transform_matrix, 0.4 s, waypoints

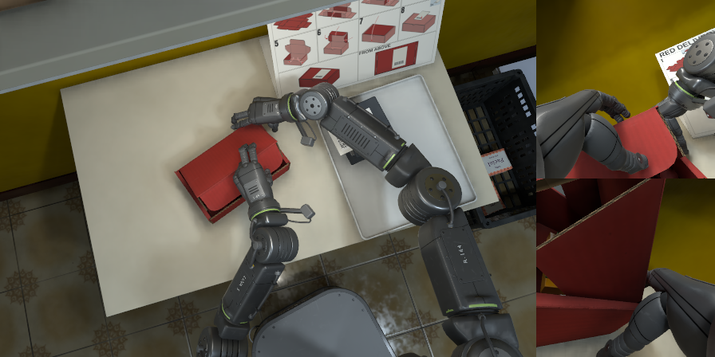R 693 -100 47, 13 23 -97, 49 83 26, 81, tips 13 -10 103, 20 91 104, 6 89 106, -8 33 56, -18 33 50. L 589 -59 150, 56 -33 -76, -83 -14 -54, 54, tips 13 -6 105, 20 -73 105, 5 -72 105, -9 -34 55, -18 -32 50. Base. Camera 376 30 1052, 18 -10 -98, -46 -89 0
right matrix: -0.864 0.486 0.128 0.693 0.503 0.834 0.228 -0.100 0.004 0.262 -0.965 0.047; gripper: 0.081; thumb: 0.013 -0.010 0.103; index: 0.020 0.091 0.104; middle: 0.006 0.089 0.106; ring: -0.008 0.033 0.056; little: -0.018 0.033 0.050
left matrix: -0.071 -0.828 0.556 0.589 -0.932 -0.144 -0.334 -0.059 0.356 -0.542 -0.761 0.150; gripper: 0.054; thumb: 0.013 -0.006 0.105; index: 0.020 -0.073 0.105; middle: 0.005 -0.072 0.105; ring: -0.009 -0.034 0.055; little: -0.018 -0.032 0.050
base: 0.000 0.000 0.000

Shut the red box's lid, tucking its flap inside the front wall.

right matrix: -0.865 0.485 0.128 0.692 0.502 0.834 0.228 -0.100 0.004 0.262 -0.965 0.047; index: 0.022 0.090 0.103; middle: 0.005 0.088 0.105
left matrix: -0.066 -0.835 0.547 0.606 -0.930 -0.146 -0.336 -0.056 0.360 -0.531 -0.767 0.130; gripper: 0.044; thumb: 0.013 -0.007 0.105; index: 0.020 -0.072 0.105; little: -0.018 -0.032 0.049
